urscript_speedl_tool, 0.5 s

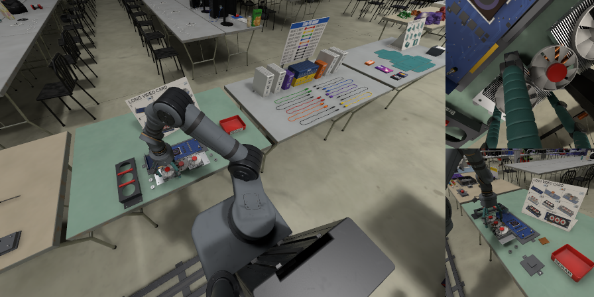R -289 746 393, -2 100 -1, 88 2 47, 107. Base. Camera 800, 0 81 59, 100 0 0

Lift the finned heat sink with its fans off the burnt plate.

speedl(in_tool([-0.018, 0.002, 0.080, 0.00, 0.00, 0.00]), a=5)
rq_move(76)
set_base([0.000, 0.000, 0.000])
